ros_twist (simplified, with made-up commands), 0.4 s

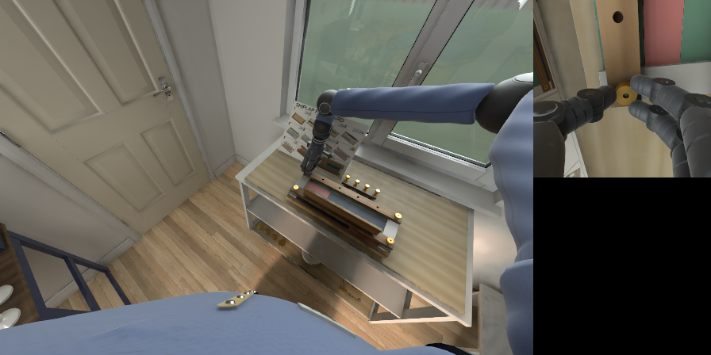R 801 -62 833, 0 1 -100, -84 55 0, 14, tips 0 -18 176, 15 18 179, -15 19 178. Base. Camera 133 14 1513, 63 15 -76, 23 -97 0

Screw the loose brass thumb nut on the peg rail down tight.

twist: {linear: {x: -0.004, y: -0.004, z: -0.002}, angular: {x: 0.01, y: 0.01, z: -1.85}}
gripper: {position: 0.000}
thumb: {thumb_x: 0.000, thumb_y: 0.000, thumb_z: 0.000}
index: {index_x: 0.000, index_y: 0.000, index_z: 0.000}
middle: {middle_x: 0.000, middle_y: 0.000, middle_z: 0.000}
cmd_vel: {linear: {x: 0.000, y: 0.000}, angular: {z: 0.000}}
